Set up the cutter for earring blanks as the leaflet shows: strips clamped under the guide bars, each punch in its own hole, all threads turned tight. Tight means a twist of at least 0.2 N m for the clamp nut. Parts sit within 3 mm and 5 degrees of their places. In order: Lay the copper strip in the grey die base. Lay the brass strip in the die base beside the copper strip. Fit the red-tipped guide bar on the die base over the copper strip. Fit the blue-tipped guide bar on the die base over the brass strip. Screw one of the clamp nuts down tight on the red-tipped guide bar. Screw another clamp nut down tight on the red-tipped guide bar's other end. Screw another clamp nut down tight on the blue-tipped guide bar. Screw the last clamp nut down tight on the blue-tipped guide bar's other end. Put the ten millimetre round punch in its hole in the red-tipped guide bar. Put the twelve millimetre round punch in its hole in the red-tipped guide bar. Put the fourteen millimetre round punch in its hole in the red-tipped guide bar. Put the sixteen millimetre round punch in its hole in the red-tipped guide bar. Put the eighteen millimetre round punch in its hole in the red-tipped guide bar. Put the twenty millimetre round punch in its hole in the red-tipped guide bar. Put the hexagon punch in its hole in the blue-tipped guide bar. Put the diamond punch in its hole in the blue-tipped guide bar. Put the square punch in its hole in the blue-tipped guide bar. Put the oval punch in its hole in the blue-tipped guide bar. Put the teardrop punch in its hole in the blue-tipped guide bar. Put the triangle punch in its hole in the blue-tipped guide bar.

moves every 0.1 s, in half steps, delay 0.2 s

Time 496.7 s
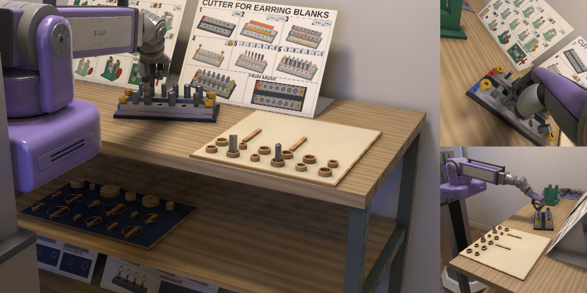C522 R450638697497600505503495600007t515537622i523561622m507558622r492529566l483530558e447585643

R502502499502500499500
hold
R499498498500504500500
hold
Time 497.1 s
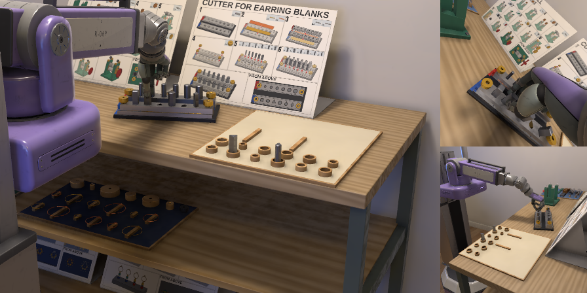C522 R450639697497600506498494600007t515537622i523561622m507558622r492529566l483530558e448586644

hold
hold
R502500499
R502504499
R501508497
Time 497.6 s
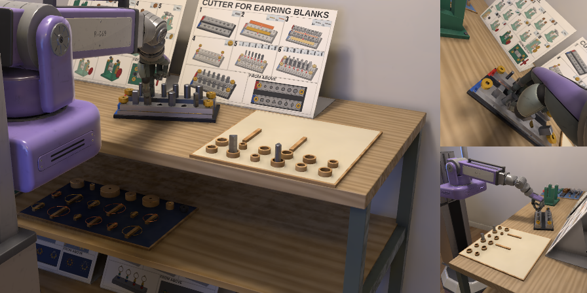C522 R450639697497600505499495600007t515537622i523561622m507558622r492529566l483530558e447586644

R501508497
R501506497
R501504497
R499502498
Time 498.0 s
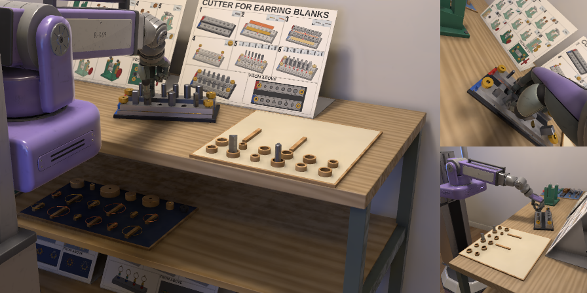C522 R450640697497600505499495600007t515537622i523561622m507558622r492529566l483530558e447587644

hold
hold
hold
Rt500503499i500499500m500497499r500500499
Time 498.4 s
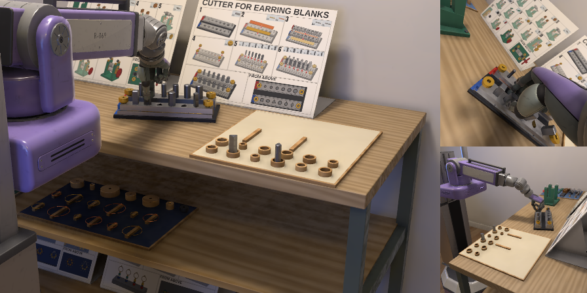C522 R450641697497600505499495600007t515537622i523561622m507558622r492529566l483530558e447588644

Rt500499500i500499500m500499500r500500501l501500500
Ri500501500m500501500r499500500l499500500
Rr500500499l499500500
Rt500499500i500502500m500501500r500500499l501500500
Ri500502500m500502500l501500500
